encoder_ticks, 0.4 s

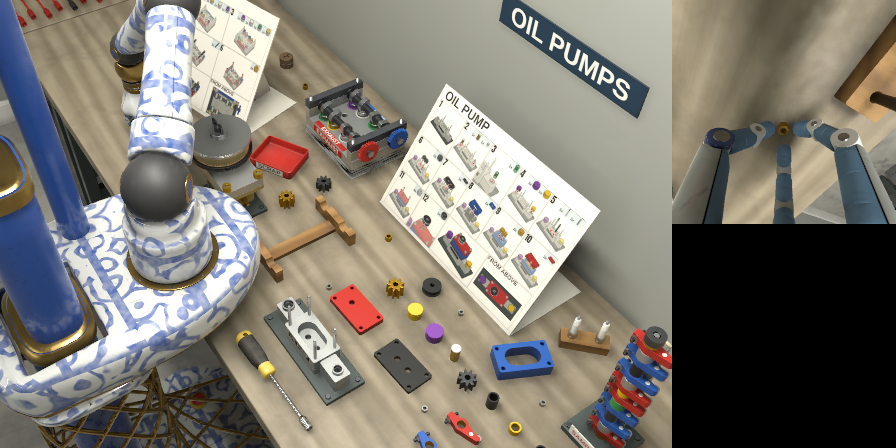R joints -52 60 30 90 -41 42 -78, 210 489 29, 0 -1 -100, -100 0 0, 25, tips 0 -21 146, 18 10 146, -17 10 146. Torso joints 583. Base. Camera -187 -869 1236, 38 55 -74, 83 -56 1
1452,2732,2394,3069,1579,2529,1160,25,0,-21,146,18,10,146,-17,10,146,583,0,0,2048

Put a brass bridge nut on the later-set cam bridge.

1447,2756,2385,3059,1566,2515,1153,11,0,-18,145,14,8,144,-13,8,144,583,0,0,2048
